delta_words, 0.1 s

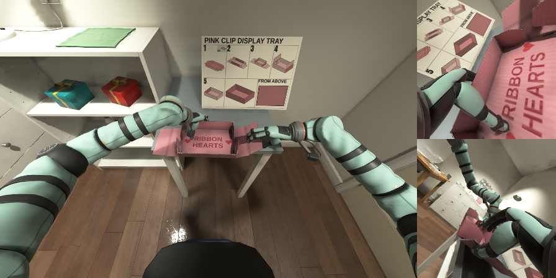R 163 397 286, -60 80 7, -79 -60 9, 43, tips 13 11 105, 18 66 105, 3 67 105. L -37 453 395, 4 100 4, -64 6 -77, 81, tips 13 11 102, 17 -80 106, 3 -90 105. Base. Head 0 39. Camera 1266, 0 79 61, 100 0 0

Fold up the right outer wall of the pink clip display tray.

R left 21 up 24 away 6 tipaway 0 close 2t500501500i500500500m500499500 L down 7 tipaway 1 tipright 1 close 12t500495501i500502500m500500500 B500500500
